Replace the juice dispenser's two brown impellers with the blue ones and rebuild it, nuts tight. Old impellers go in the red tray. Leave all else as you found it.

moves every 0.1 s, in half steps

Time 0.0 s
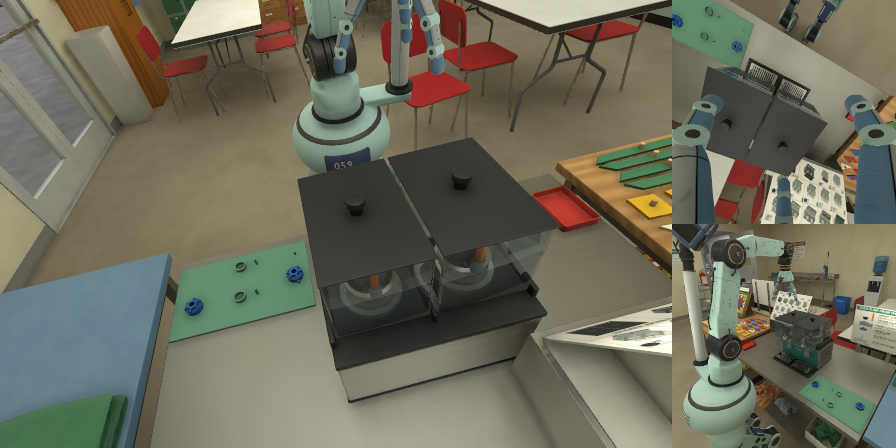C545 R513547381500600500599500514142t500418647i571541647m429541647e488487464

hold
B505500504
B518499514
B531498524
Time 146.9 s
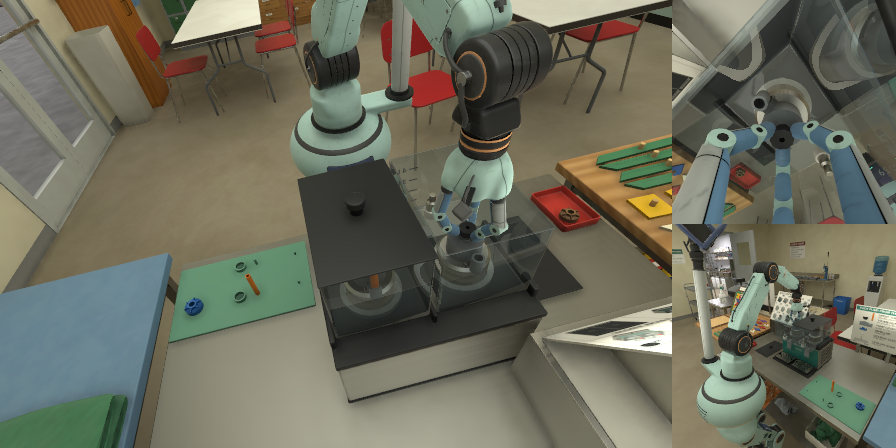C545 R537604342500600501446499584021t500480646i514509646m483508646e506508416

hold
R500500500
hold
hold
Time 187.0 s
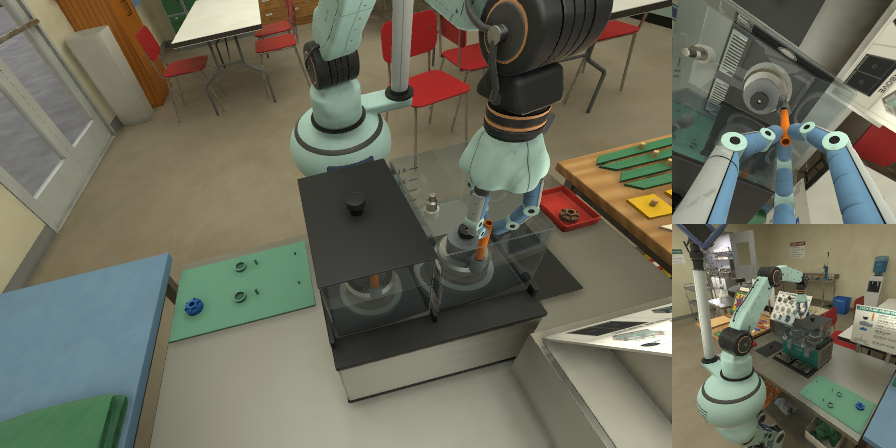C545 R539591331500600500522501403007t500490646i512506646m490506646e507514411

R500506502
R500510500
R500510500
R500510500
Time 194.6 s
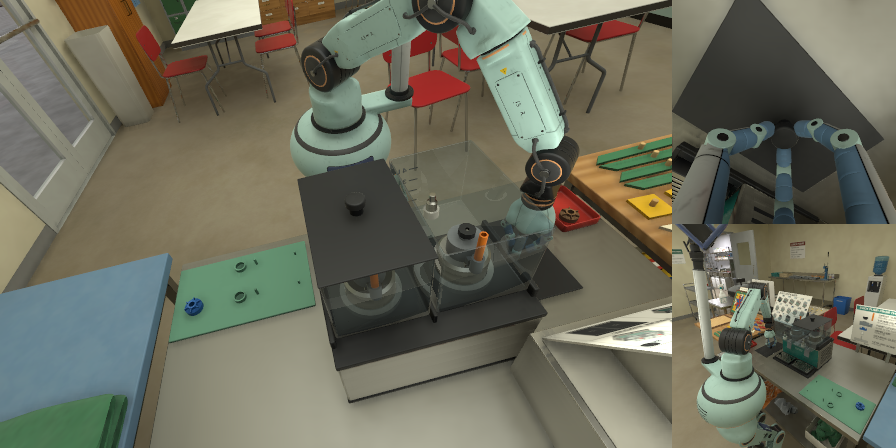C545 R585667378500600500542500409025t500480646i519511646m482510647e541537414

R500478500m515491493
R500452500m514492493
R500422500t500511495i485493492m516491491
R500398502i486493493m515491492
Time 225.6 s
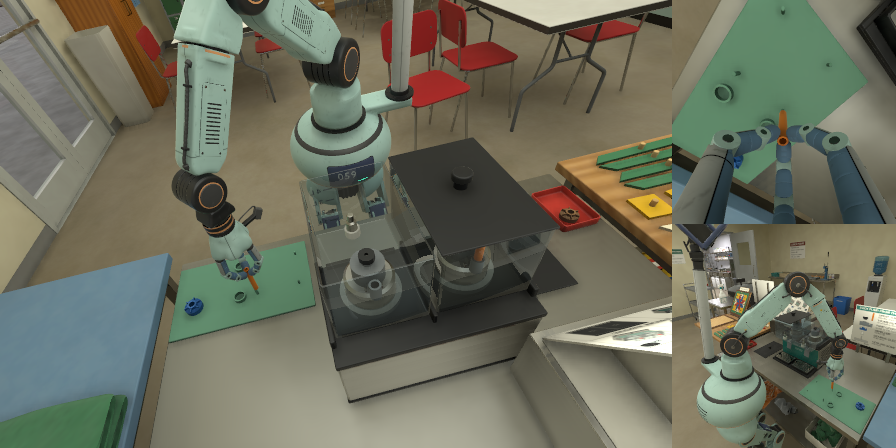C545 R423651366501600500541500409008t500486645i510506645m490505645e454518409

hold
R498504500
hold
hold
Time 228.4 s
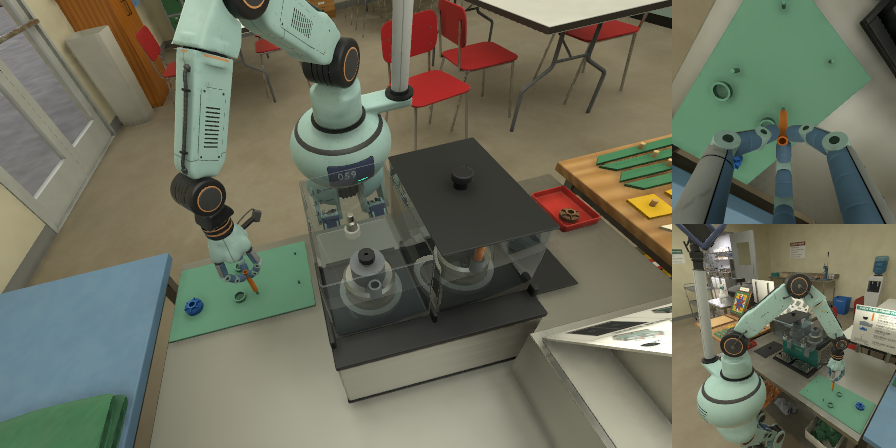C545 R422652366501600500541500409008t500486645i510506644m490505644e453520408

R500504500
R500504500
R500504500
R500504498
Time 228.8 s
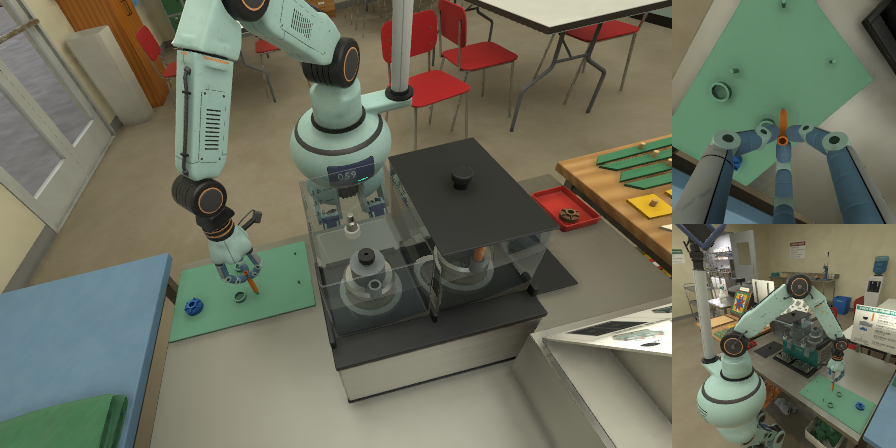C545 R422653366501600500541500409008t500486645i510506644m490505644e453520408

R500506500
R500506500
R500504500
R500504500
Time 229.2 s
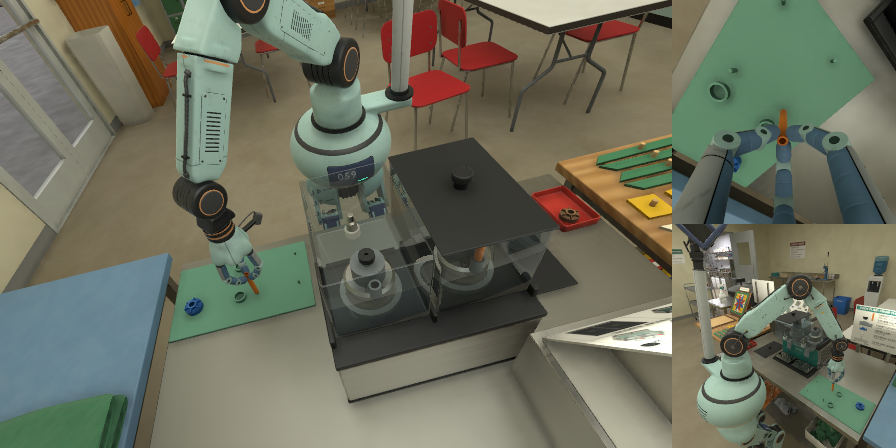C545 R422654365501600500541500409008t500486645i510506644m490505644e452521407

R500504500
R500504500
R500506500
hold
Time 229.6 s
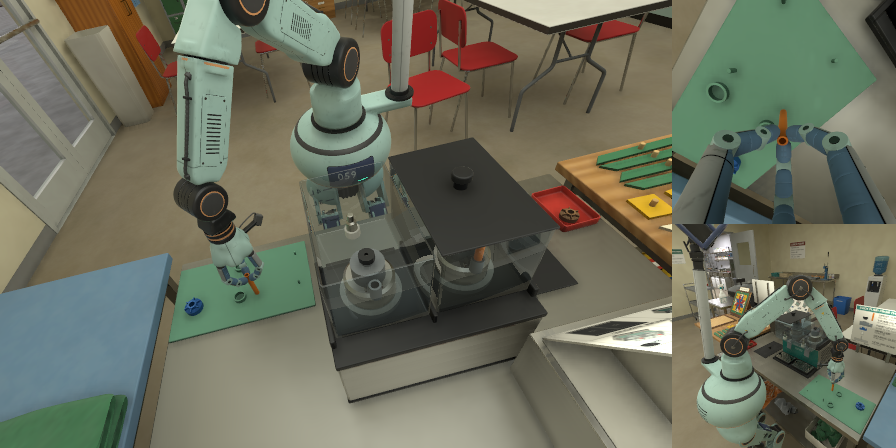C545 R422655365501600500541500409008t500486645i510506644m490505644e452522407

R500504500
R500504500
R500504500
R500504500
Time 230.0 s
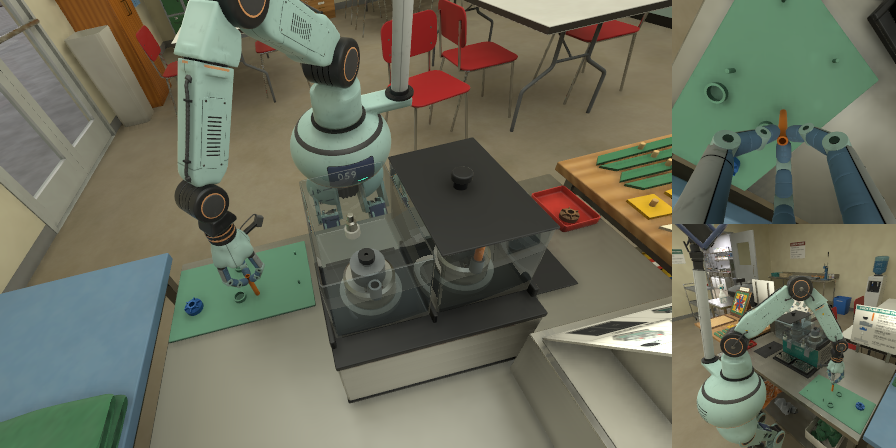C545 R422656365501600500541500409008t500486645i510506644m490505644e452522406

R500504500
R500506500
hold
R500506500
hold
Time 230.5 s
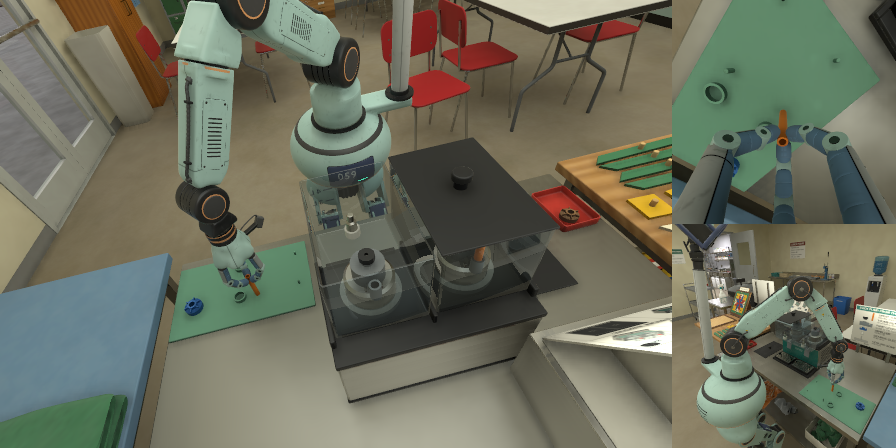C545 R422656365500600500541500409008t500486645i510505644m491505644e452523406

hold
Rt500503499i495496497m505498497
hold
hold
R500500500
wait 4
Ri496497498m504498499
R500504500t500501499i498499499m502499499
Rt500499500i501500500m499500500
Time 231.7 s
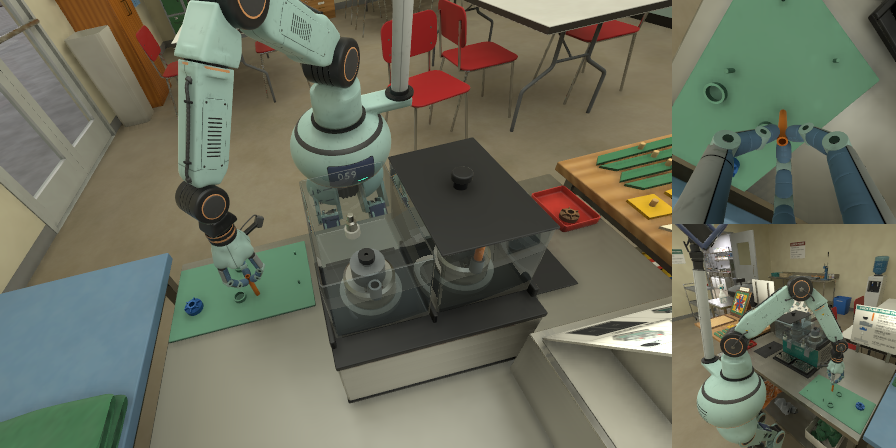C545 R422656365500600500541500409008t500486645i510505644m490505644e452522406

R500498500t500497500i502501500m498501500
R500480500t500495500i504502500m496503500
R502456500500506500500t500487501i513508501m488508501
R511432496500534502500t500489501m488507502
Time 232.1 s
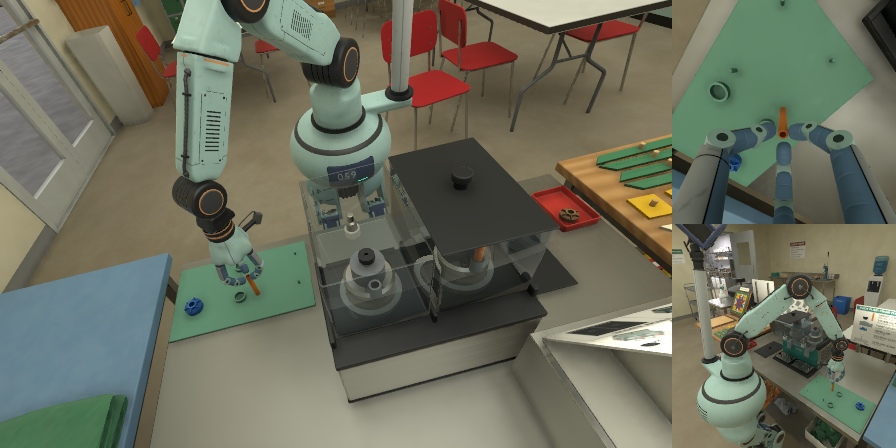C545 R422652365500600500540500408021t500479645i515508645m485508644e453519408

R522416490500564502500t500493501i509506502m490506502
R535404483500576500500
R547398481500578498500i502501501
R553396478500580500500t500499500
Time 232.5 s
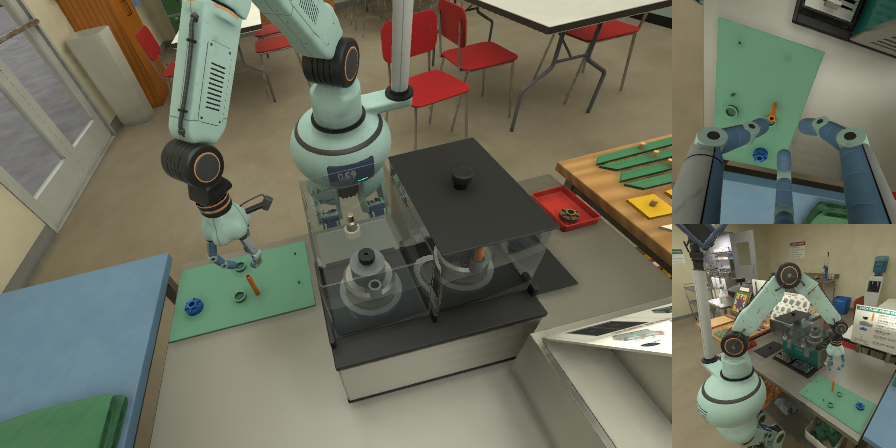C545 R429631362500600500488500401040t500472646i524514646m476514646e462508416

R555396477500580500500i501501500
R555398477500580498500m499500500
R553398478500578498500
R553398478502578498500
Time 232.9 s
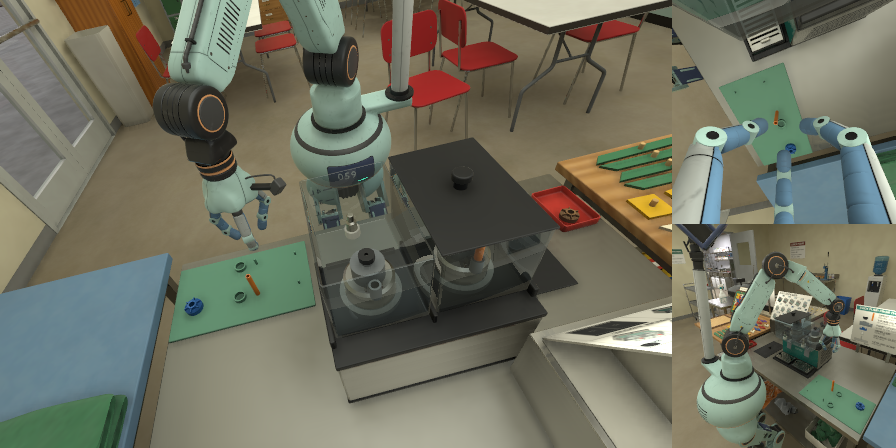C545 R441608357499600499433499425042t500471646i525515647m475514646e471499425

R555400477502580498500
R558404474500578500500
R566410471500580500500
R575438467500578498500
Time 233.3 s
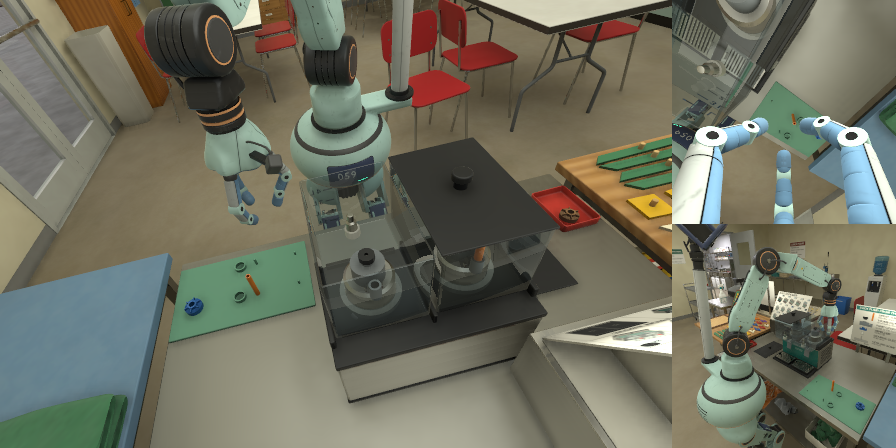C545 R453589352499600500405499469042t500471646i525515647m475514646e478495431

R586466461500580498500
R597486457500580498500
R605498453500580498500
R607504453500580500500
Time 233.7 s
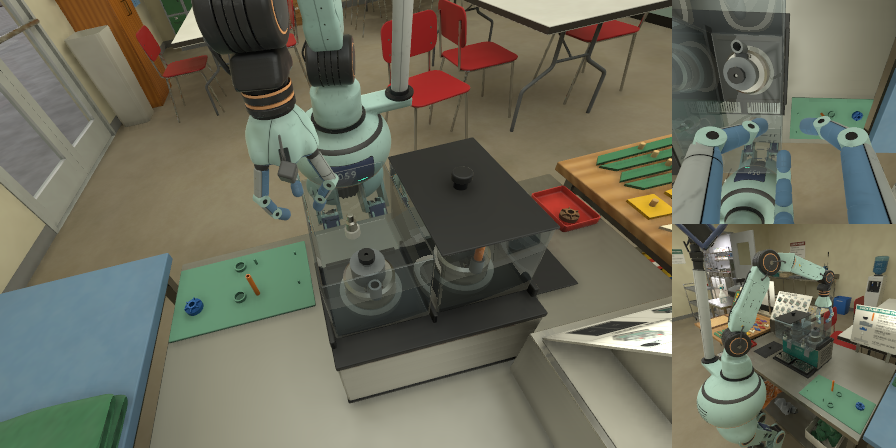C545 R476582342500600500407500536042t500471646i525515647m475514646e483498426

R599516456500578500500
R581542464498578498500
R558566472498578498500
R532576486500570498500
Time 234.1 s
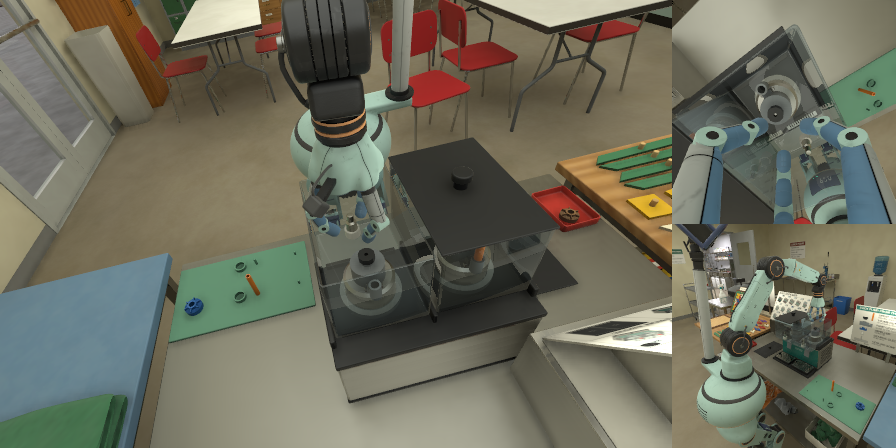C545 R494591334499600500443499582042t500471646i525515647m475514646e489504418

R513574493500556498500
R504562497498532498500
R500544500
R500522502
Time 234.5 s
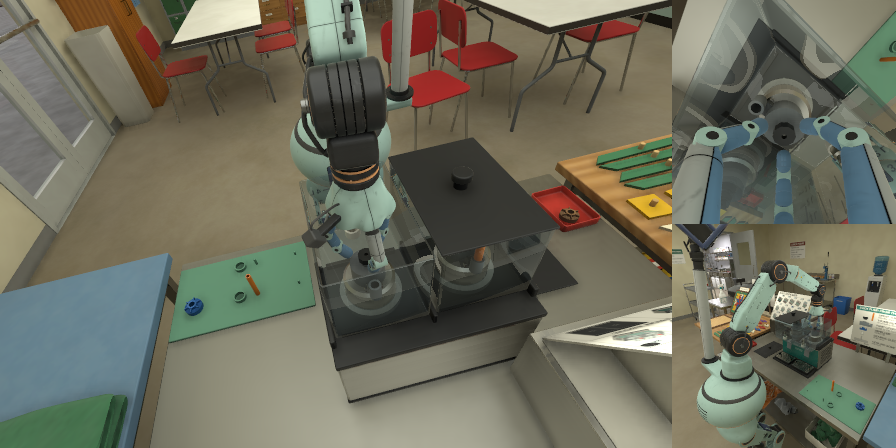C545 R495604333500600500466500594042t500471646i525515647m475514646e490507413

R498506502500500500500
R498500500
hold
R500500500t500504500i496497500m504498500
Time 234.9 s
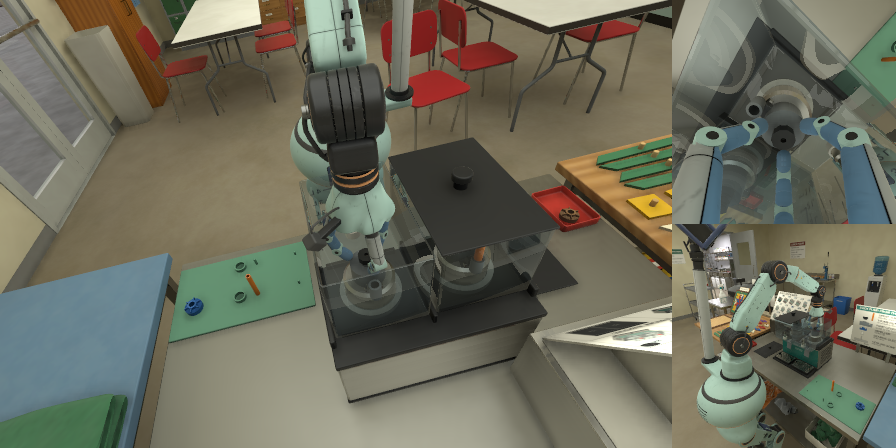C545 R495605333500600500466500594042t500471646i525515647m475514646e490507413

hold
Rt500504500i496497500m504498500
Rt500504500i496498500m504498500
Rt500504500i496498500m504498500
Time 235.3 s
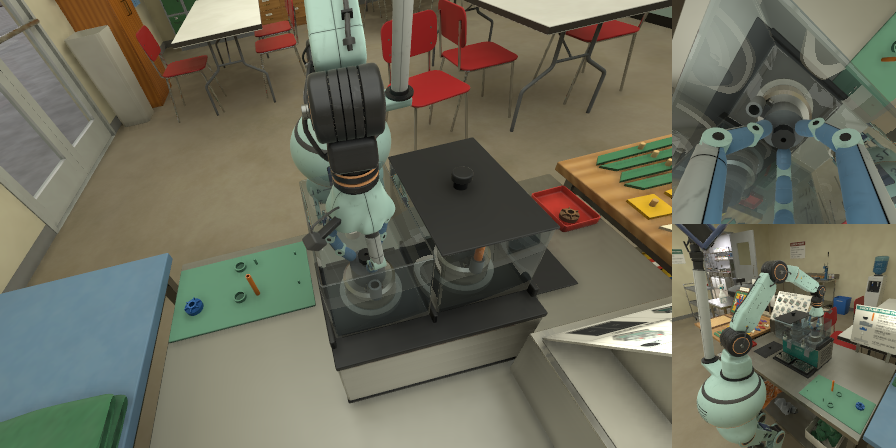C545 R495605333500600500466500594030t500477646i520511647m480511646e490507413

Rt500504500i496498500m504498500
Rt500504500i496498500m504498500
Rt500504500i496497500m500501500
Rt500499500i495497500m499500500
Rt500504498i494497497m507496497
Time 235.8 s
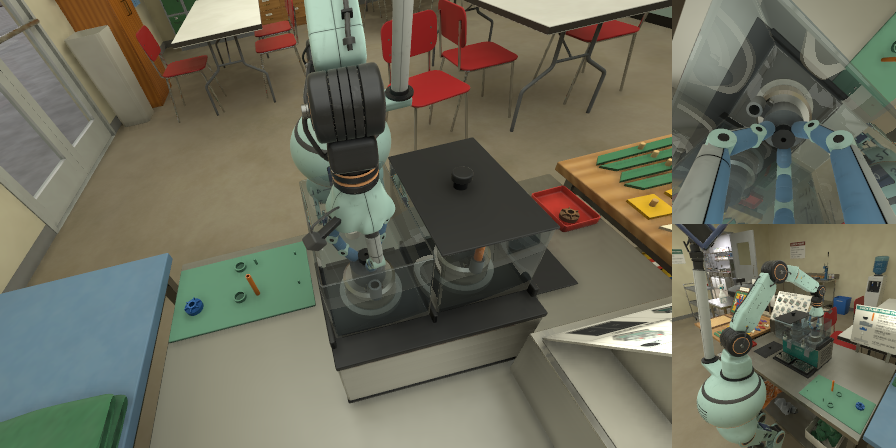C545 R495605333500600500466500594024t500479647i515509647m481511647e490507413

Rt500508496i490494494m513492494
Rm512493495
R500500500500492500500t500509496i490494494m512493494
R500500500500450500500i489494494
R500500498500406500500
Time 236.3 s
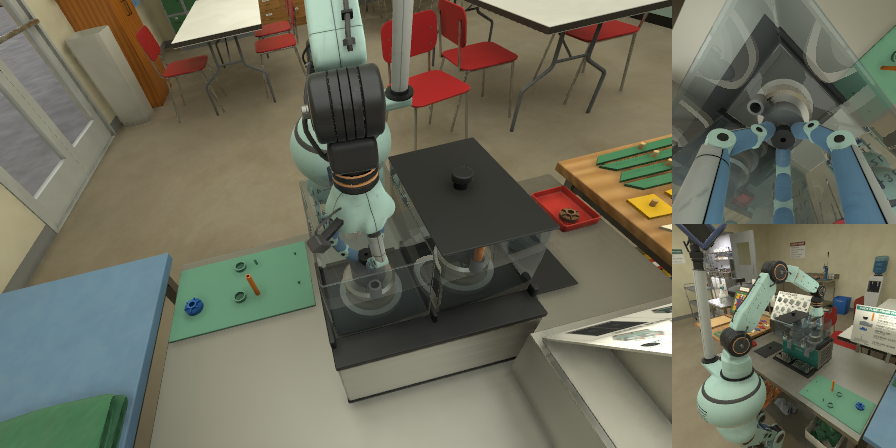C545 R495605333500600500451500587022t500480646i515509646m482509646e490507413

R502498498500388500500m513494494
R502498500500384500500t500510496i488492493m515493493
R500500500500382500500t500512495i486491492m517493492
R500500500500380500500i485490491m517492491
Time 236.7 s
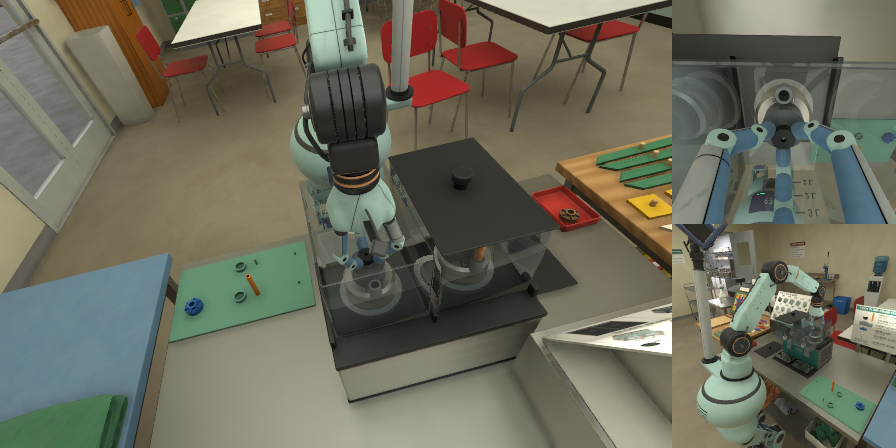C545 R495605333500600500402500519022t500481646i515509646m483509646e490508413

R500498500500382500500
R500498500500382500500
R500498500500382500500
R500498500500382500500
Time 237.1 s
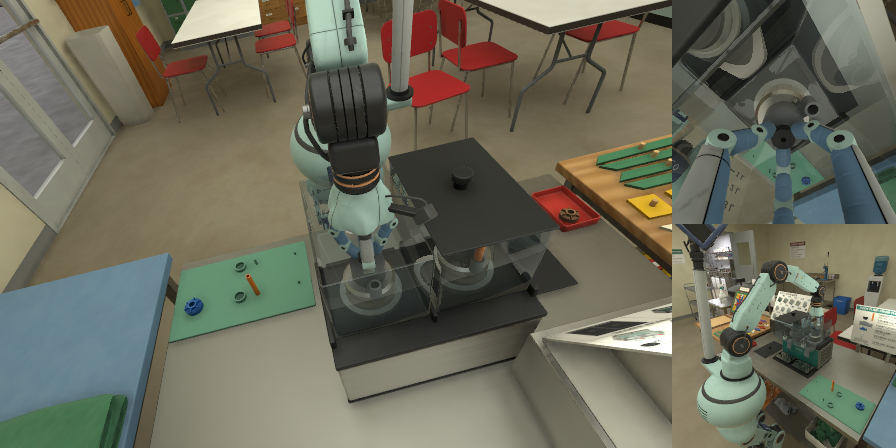C545 R496605333500600500424500435022t500481646i515509646m483509646e490507413

R500498500500382500500
R500498500500380500500
R500498500500382500500
R500498500500384500500
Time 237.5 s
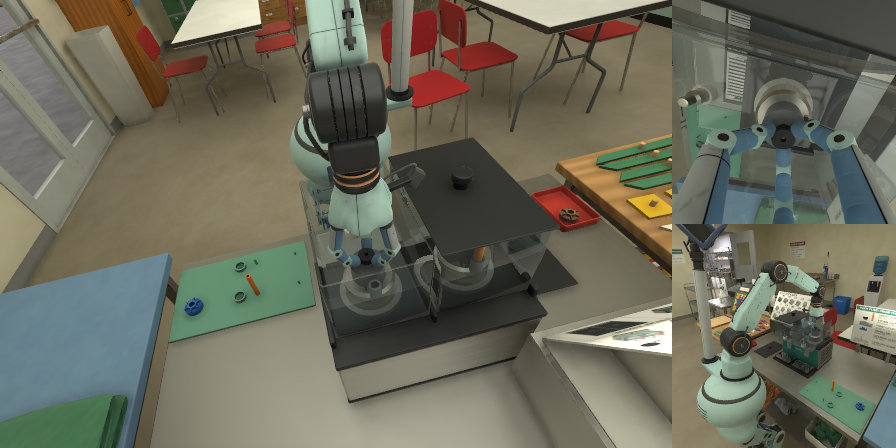C545 R496605333500600500503500400022t500481646i515509646m483509646e490507413

R500498500500382502500
R500498500500382502500
R498498500500382500500
R498498500500384500500
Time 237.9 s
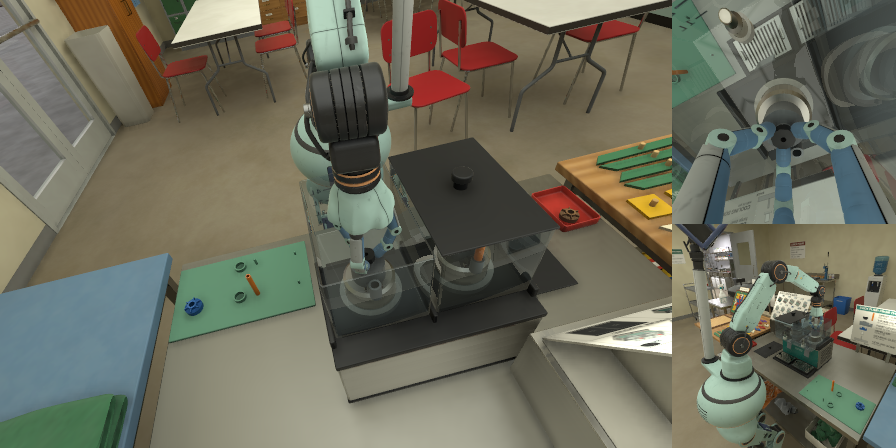C545 R496605333500600500579500439021t500481646i515509646m483509646e490507414

R498498500500380500500
R500498500500382500500
R500498500500382500500
R500498500500380502500
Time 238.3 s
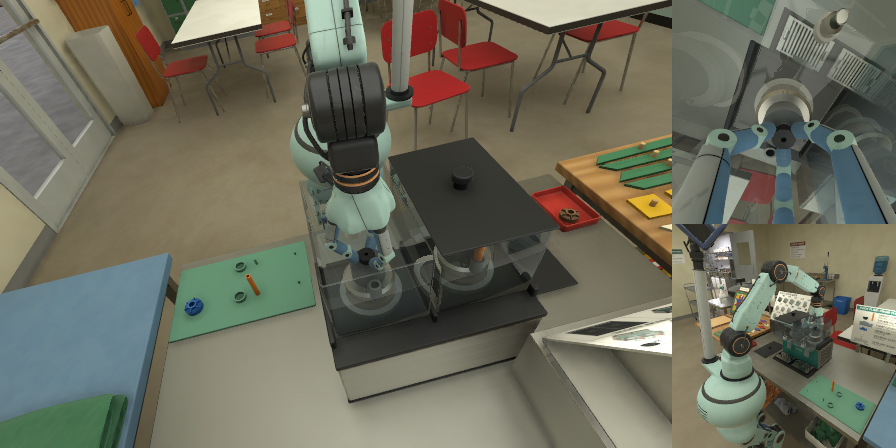C545 R496605333500600500597500524021t500481646i515509646m483509646e490507414

R500498500500382502500
R500498500500382500500
R498498498500382500500
R500498498500390500500
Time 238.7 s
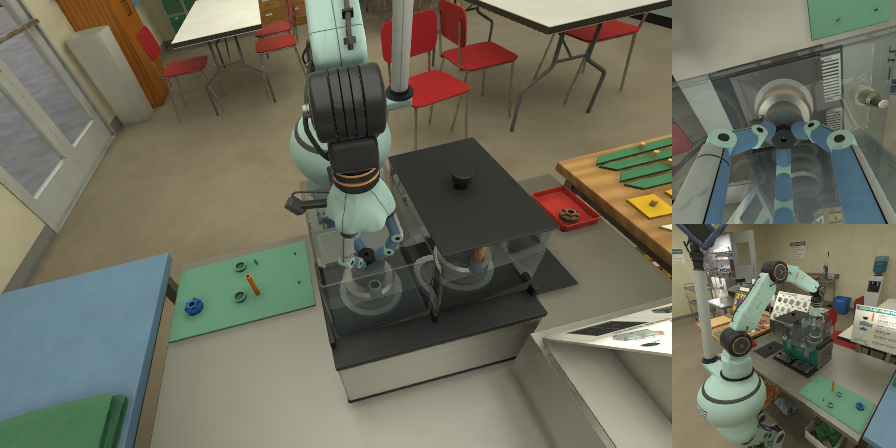C545 R495605333500600500552500586021t500481646i515509646m483509646e490507413

R500498500500432500500
R500498500500476500500m517493492
Rt500509496i487491492m514494493
Rt500507497i489492494m512496495
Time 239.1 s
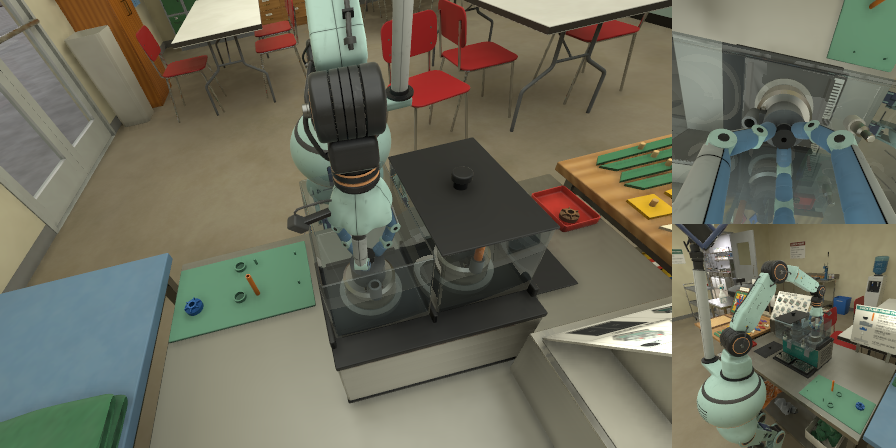C545 R495605333500600500512500599022t500481646i516509646m483510646e490507413

Rm512495495
hold
R500500500500502500500t500504498i494496497m506497497
R500500500500506500500t500501500i499500500m500499500
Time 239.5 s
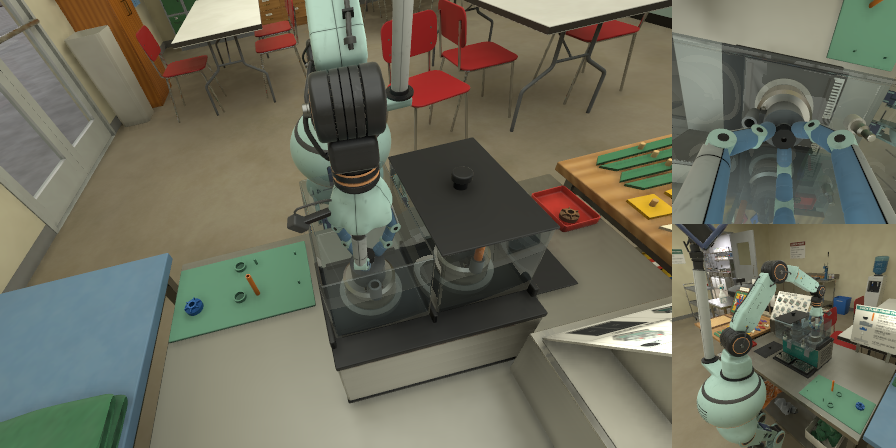C545 R495605333500600500514500599023t500480646i516509646m483510646e490507413

R500498500500530500500t500498500i502501500m498501500
R500498500500572500500t500496500i503502500m497502500
R500500500500602500500i503502500m497502500
R500500500500612500500i502502500
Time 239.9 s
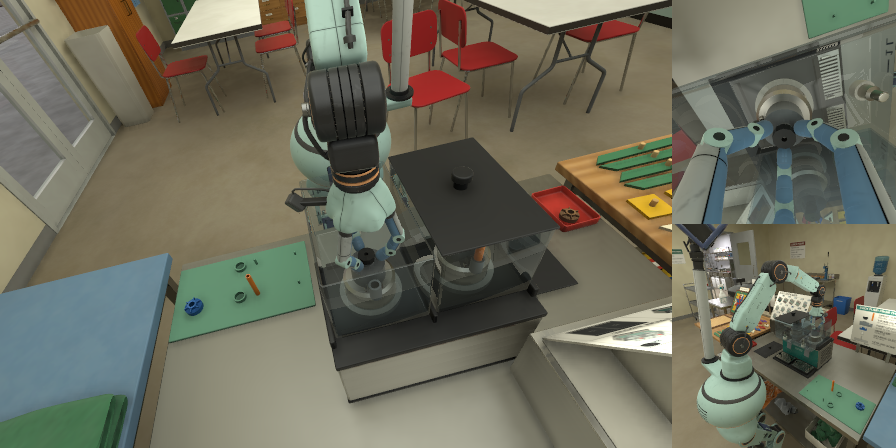C545 R495604333500600500565500576030t500477646i520511647m480512647e490507413

R500500500500616500500i502502500
R500500500500620500500t500499500i502501500m499500500
R500500500500618500500
R500500500500616500500m499500500
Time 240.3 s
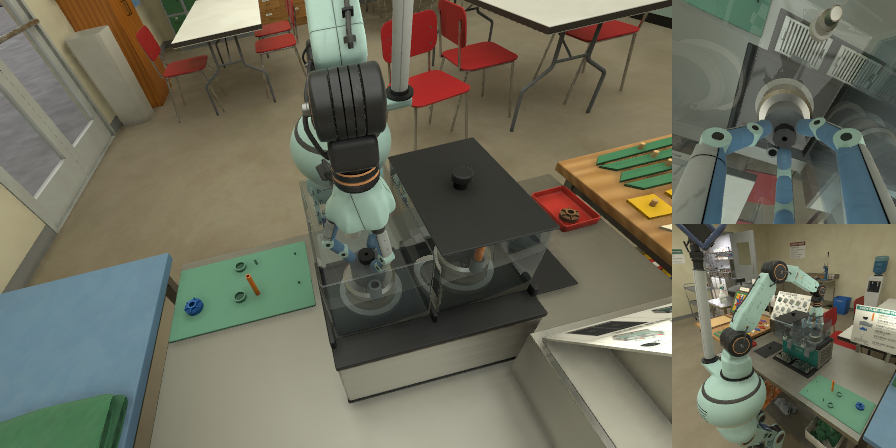C545 R495604333500600500600500496033t500476646i522512647m479512647e490507413

R500500500500618500500
R500500500500618500500t500499501
R500500500500620500500
R500500500500618500500t500499500
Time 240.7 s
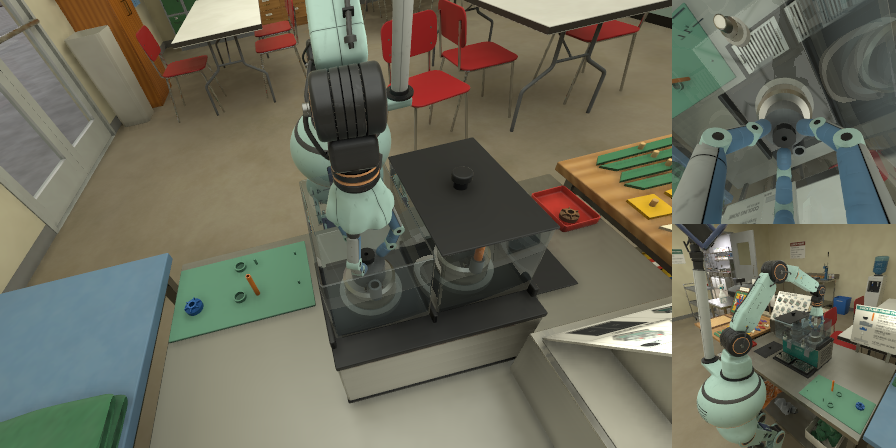C545 R495604333500600500559500419034t500475647i522512647m478513647e490507413

R500500500500616500500
R500500500498618500500
R500500500498618500500
R500500500500618498500
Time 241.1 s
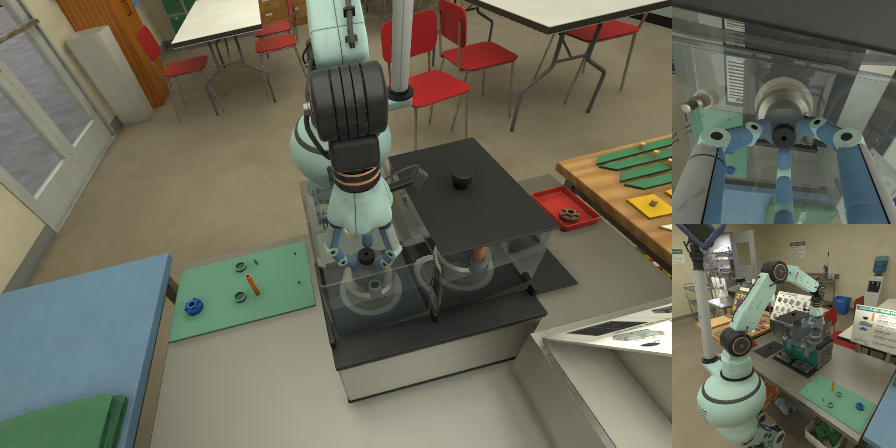C545 R495604333499600500485500401035t500474646i522512647m478513647e490507414

R500500500500618498500
R500500500500620500500
R500500500500618500500
R500500500500618500500
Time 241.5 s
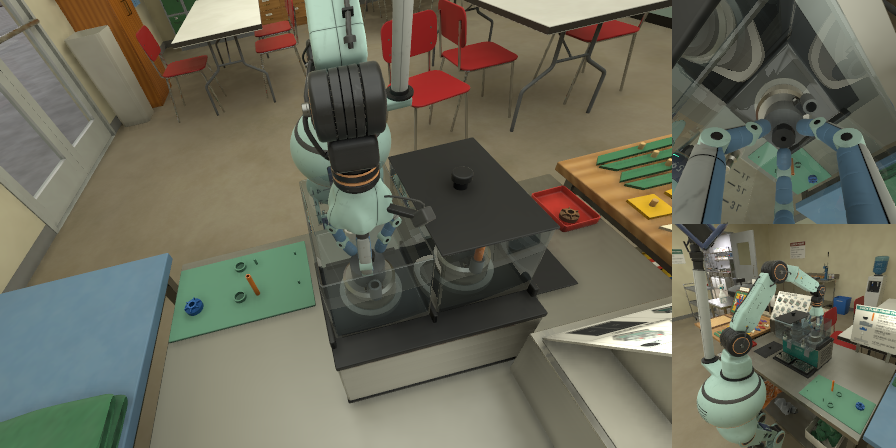C545 R495604333500600500408500460035t500474646i522512647m478513647e490507413

R500500500500618500500
R500500500498618500500
R500500500498620500500
R500500500500620500500
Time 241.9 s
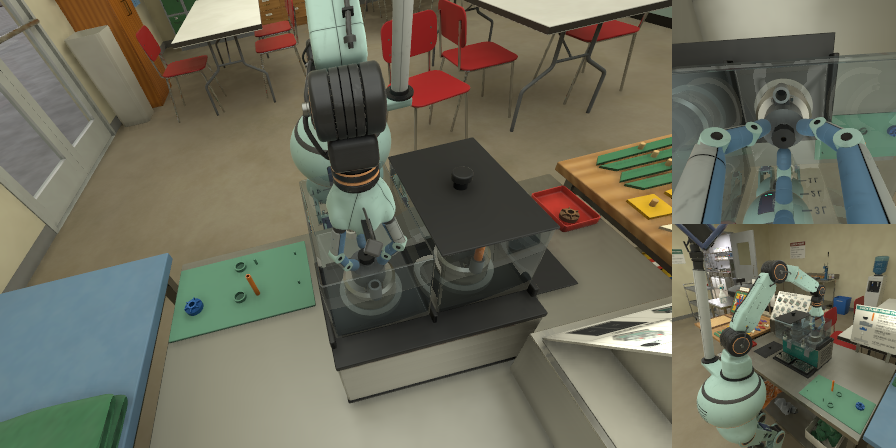C545 R495604333500600500412500547035t500474646i522512647m478513647e490507414

R500500500500618500500
R500500500500618500500
R500500500500590500500
R500500500500544500500
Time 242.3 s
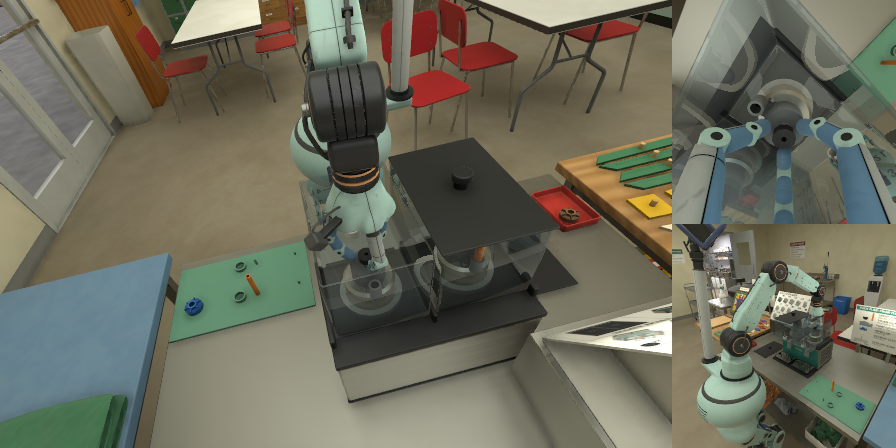C545 R495604333500600500464500593035t500474646i522512647m478513647e490507413

hold
hold
Rt500505500i495497500m505497500
hold
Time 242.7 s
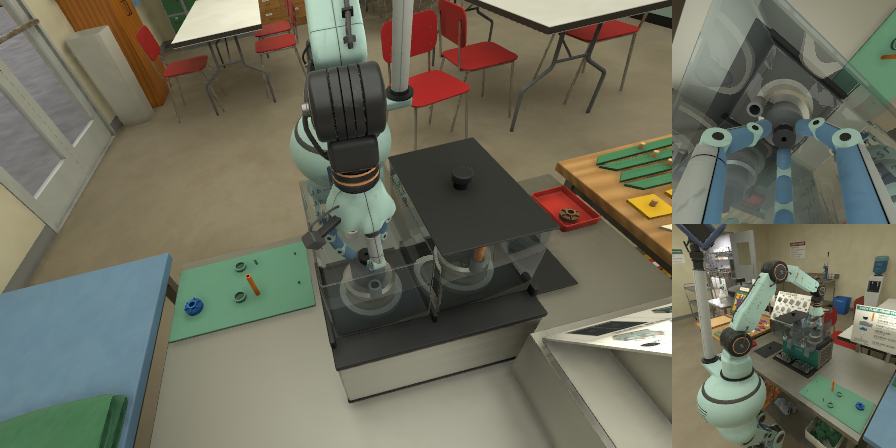C545 R495604333500600500468500595030t500477646i520511647m480511647e490507413

Rt500505500i495497500m505497500
Rt500505500i495497500m505497500
Rt500505500i499500499m501500499
Rt500502499i495498498m504498498
Rt500506496i489494494m511494494
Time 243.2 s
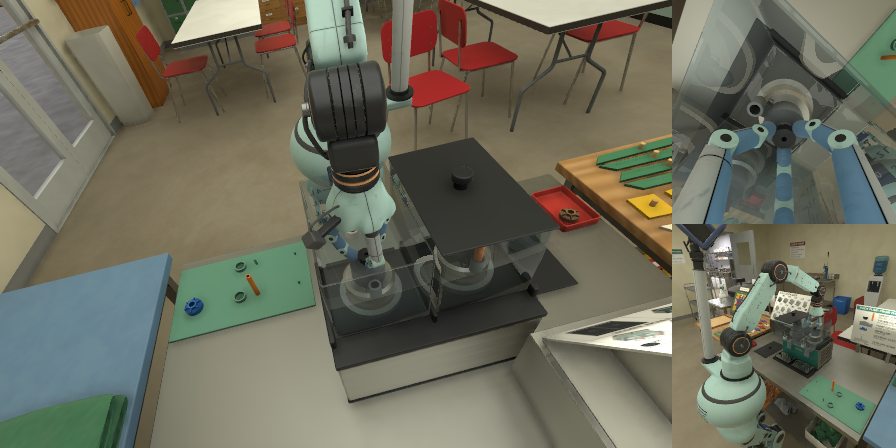C545 R495604333500600500468500595024t500481647i517510647m482510647e490507413

Rt500511494i483490491m517490491
R500500500500492500500t500512494i482490490m518489490
R500498500500450500500m517490491
R502498500500406500500
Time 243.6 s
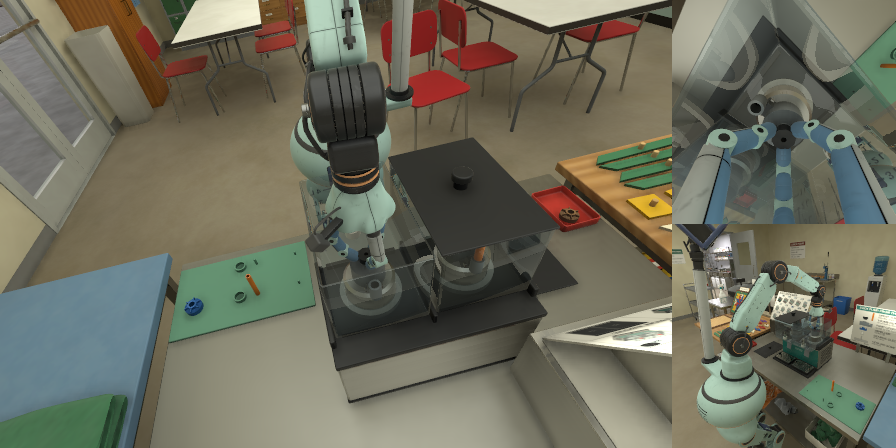C545 R495605333500600500453500588021t500481646i516508646m483509646e490507413

R502498500500386500500
R500498500500382500500
R500498500500380500500
R500498502500382500500
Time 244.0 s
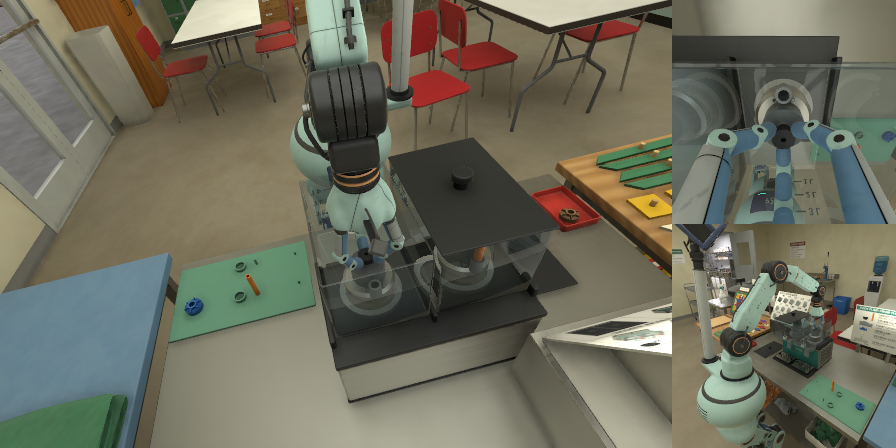C545 R496605333500600500402500520021t500482646i516509646m483509646e490507413

R500498502500382500500
R500498500500382500500
R500498500500382500500
R498498500500382500500
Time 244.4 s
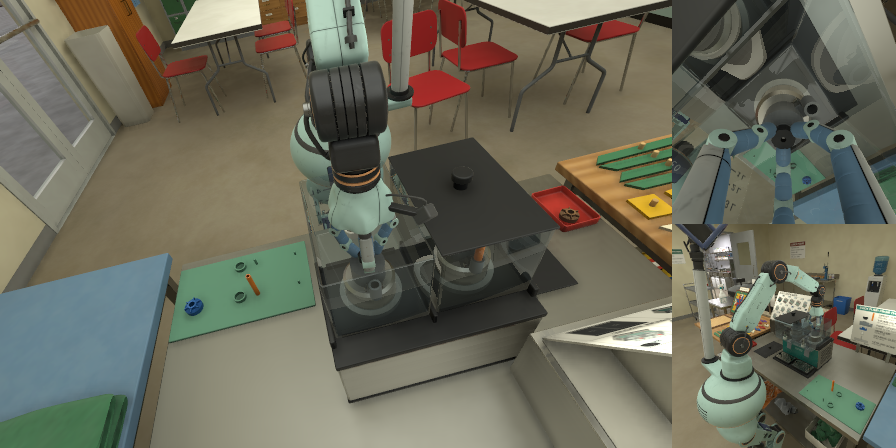C545 R496604333500600500423500436021t500481646i516508646m483509646e490507414

R498498500500382500500
R498498500500382500500
R498498500500382500500
R498498500500382502500
